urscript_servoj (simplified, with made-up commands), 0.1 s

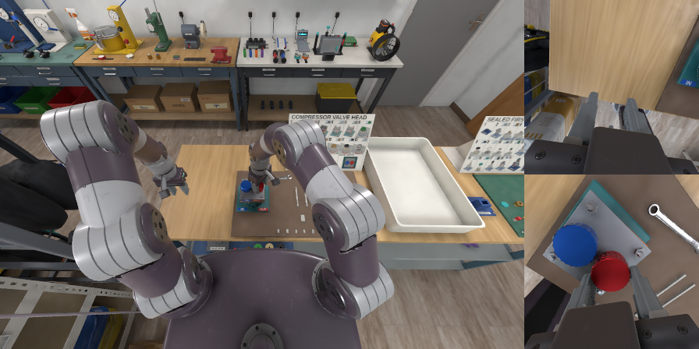R joints -27 37 30 78 1 35 -26, 453 11 147, -1 1 -100, 79 -61 -1, 49. L joints 22 15 31 103 1 29 -21, 387 320 216, 2 0 -100, 4 -100 0, 37. Torso joints 856. Base. Head 0 55. Camera 15 2 861, 57 0 -82, 0 -100 0
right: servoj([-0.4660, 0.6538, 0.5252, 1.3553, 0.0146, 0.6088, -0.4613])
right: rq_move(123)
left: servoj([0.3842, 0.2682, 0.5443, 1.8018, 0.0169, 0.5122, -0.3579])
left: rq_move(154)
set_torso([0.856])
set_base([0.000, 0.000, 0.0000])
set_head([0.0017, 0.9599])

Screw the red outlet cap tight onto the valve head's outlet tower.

right: servoj([-0.4750, 0.6558, 0.5249, 1.3557, 0.0088, 0.6085, -0.1371])
right: rq_move(147)
left: servoj([0.3842, 0.2692, 0.5441, 1.8007, 0.0169, 0.5127, -0.3579])
set_base([0.000, 0.000, -0.0002])
set_head([0.0001, 0.9601])
